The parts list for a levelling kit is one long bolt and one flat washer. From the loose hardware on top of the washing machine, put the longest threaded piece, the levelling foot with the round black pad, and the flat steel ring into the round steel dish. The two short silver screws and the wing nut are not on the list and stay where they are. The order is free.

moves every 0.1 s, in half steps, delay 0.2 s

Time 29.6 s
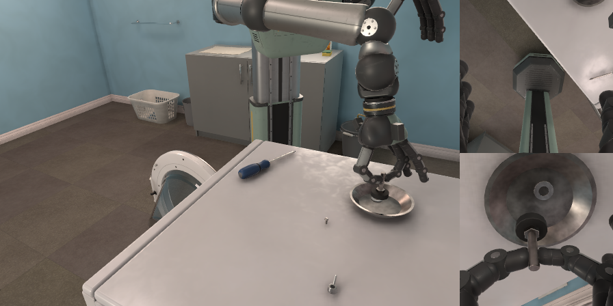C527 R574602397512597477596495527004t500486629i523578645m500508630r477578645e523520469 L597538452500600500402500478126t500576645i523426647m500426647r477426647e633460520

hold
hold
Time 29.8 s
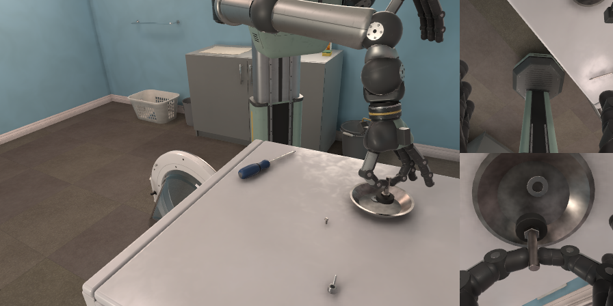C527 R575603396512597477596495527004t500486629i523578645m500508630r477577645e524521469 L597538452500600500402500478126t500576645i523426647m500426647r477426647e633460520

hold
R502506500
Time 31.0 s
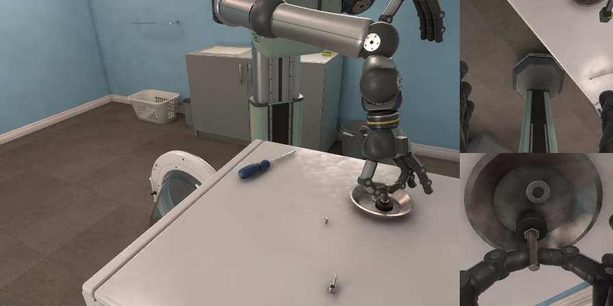C527 R575608396513596476596494526004t500486629i523578645m500508630r477577645e523524469 L597538452500600500402500478126t500576645i523426647m500426647r477426647e633460520

R502512500
R502512500
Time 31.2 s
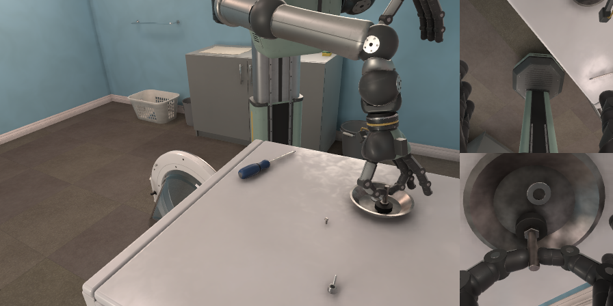C527 R575609396513596476596494526004t500486629i523578645m500508630r477577645e523525469 L597538452500600500402500478126t500576645i523426647m500426647r477426647e633460520

R502500500
hold
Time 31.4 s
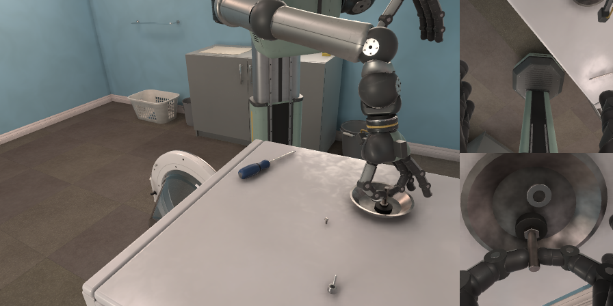C527 R575610396513596476596494526004t500486629i523578645m500508630r477577645e524525469 L597538452500600500402500478126t500576645i523426647m500426647r477426647e633460520

hold
hold
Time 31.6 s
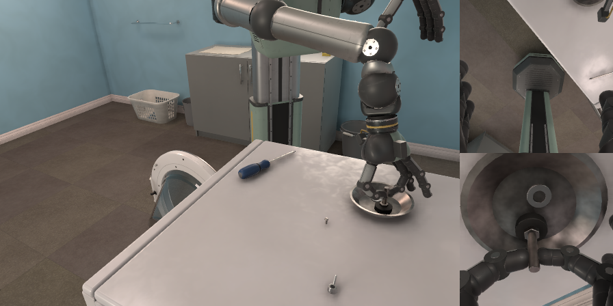C527 R575609396513596476596494526004t500486629i523578645m500508630r477577645e523525469 L597538452500600500402500478126t500576645i523426647m500426647r477426647e633460520

hold
hold
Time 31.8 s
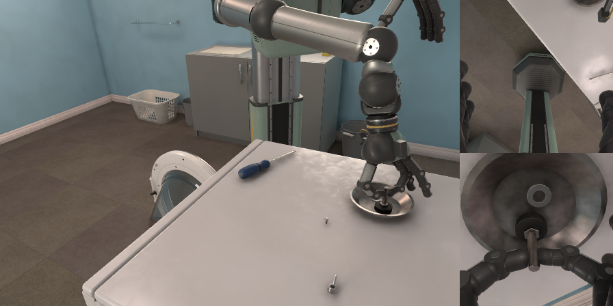C527 R575609396513596476596494526004t500486629i523578645m500508630r477577645e523525469 L597538451500600500402500478126t500576645i523426647m500426647r477426647e633460520

Rt500503498m500495497
Rt500501500m500499500
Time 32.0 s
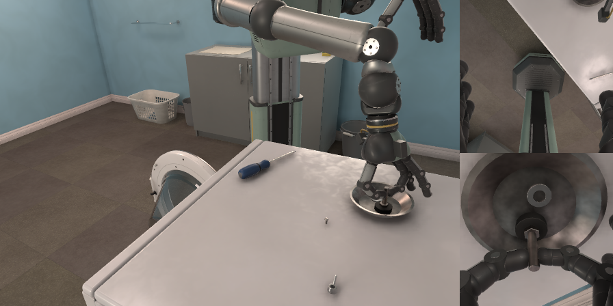C527 R575609396513596476596494526004t500486629i523578645m500508630r477577645e523525469 L597538452500600500402500478126t500576645i523426647m500426647r477426647e633460520

R502500500t500499500m500501500
hold
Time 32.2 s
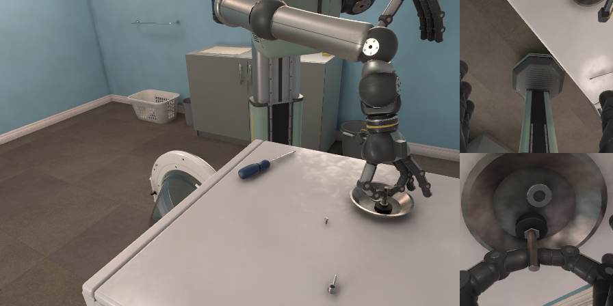C527 R575609396513596476596494526006t500485629i523578645m500509631r477577645e523525469 L597538452500600500402500478126t500576645i523426647m500426647r477426647e633460520

Rt500499500
R504498500t500498499m500501499
R504482500t500496500m500503499
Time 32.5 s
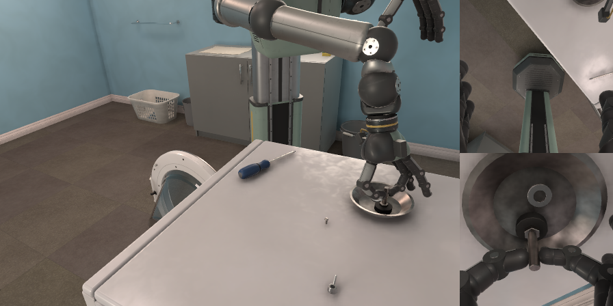C527 R575609396513596476596494526007t500485629i523578645m500509631r477577645e523525469 L597538452500600500402500478126t500576645i523426647m500426647r477426647e633460520

R500464500t500491501i500510495m500510500r500510495
R484446503t500490500i500514492m500512500r500514492
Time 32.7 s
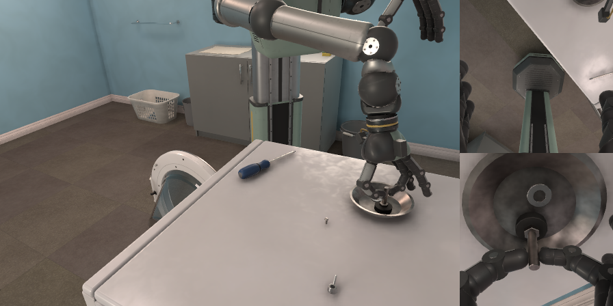C527 R575608396513596476596494526009t500483629i523578645m500510630r477577645e523524469 L597538451500600500402500478126t500576645i523426647m500426647r477426647e633460520

R467434510t500489500i500514492m500513501r500517489
R447438516t500489500i500513491m500513501r500513491
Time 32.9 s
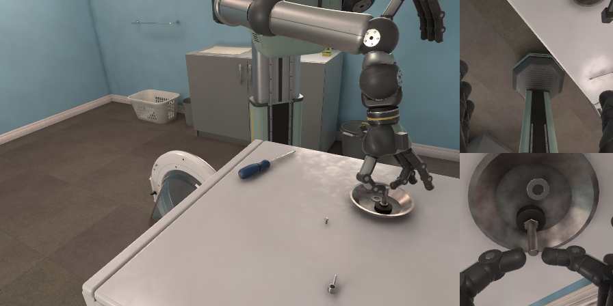C527 R574602396512596476596494526021t500478629i523585642m500517630r477585642e519520468 L597538452500600500402500478126t500576645i523426647m500426647r477426647e633460520

R433448518t500490502i500511491m500511501r500511492e397460489
R433456518t500494501i500509493m500507500r500508494e404456496
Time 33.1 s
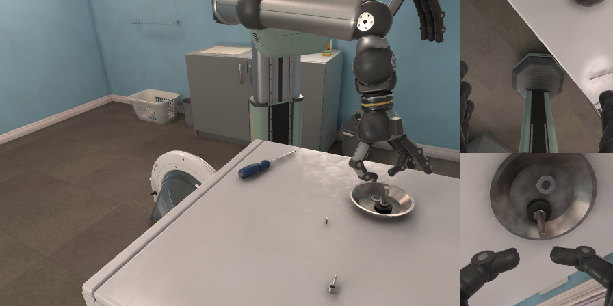C527 R568595398513596476596494526034t500472629i523593637m500524631r477594636e510516466 L597538452500600500402500478126t500576645i523426647m500426647r477426647e633460520

R443462518i500506495e420456503
R455470515r500503497e436464506
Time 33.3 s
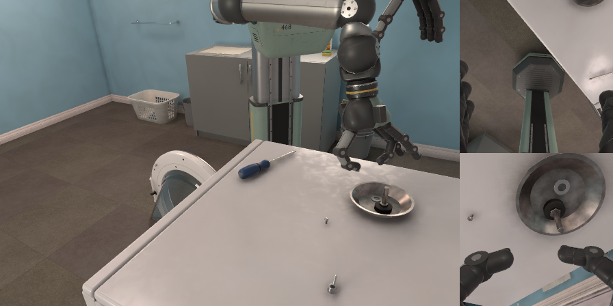C527 R560590400513596476596494526045t500467630i523599632m500530631r477599632e500511466 L596538451500600500402500478126t500576645i523426647m500426647r477426647e633460520

R467476512t500500499e454476505
R482488507i500502498
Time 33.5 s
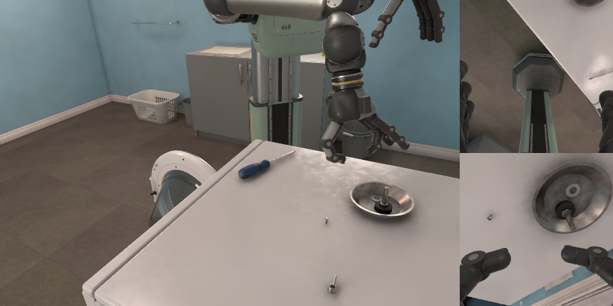C527 R555586402513596476596494526047t500467630i523601630m500531631r477601630e493507467 L597538452500600500402500478126t500576645i523426647m500426647r477426647e633460520

hold
hold
